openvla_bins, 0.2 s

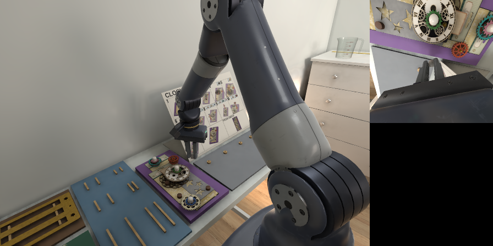R 28 120 795, 8 89 46, -94 -9 34, 15. Base. Camera 537, -7 -89 -46

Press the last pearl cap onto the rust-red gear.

94 125 137 128 128 128 0 128 128 128
